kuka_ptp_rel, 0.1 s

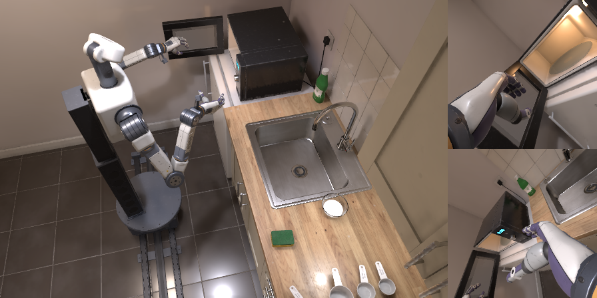R joints 12 18 -2 142 -144 77 -80, 486 -117 243, 39 91 -16, 85 -42 -31, 96, tips 15 -12 123, 21 106 124, 4 106 125, -13 107 122, -28 104 102. L joints -9 47 9 123 10 -44 32, 552 414 124, 62 18 -76, -78 -1 -63, 36, tips 15 -21 124, 21 -73 125, 4 -72 125, -12 -73 122, -27 -75 109. Torso joints 748. Base. Camera 11 -1254 1497, 24 53 -82, 89 -46 -3

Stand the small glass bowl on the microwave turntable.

R: PTP_REL {A1 -0.15, A2 0.11, A3 0.28, A4 0.00, A5 0.30, A6 -0.13, A7 -0.09}
L: PTP_REL {A1 0.11, A2 -0.06, A3 -0.11, A4 0.18, A5 -0.14, A6 -0.23, A7 0.00}
L: GRIP(36.7)
SET_base({forward -0.1, left -1.6, turn_left -0.27})
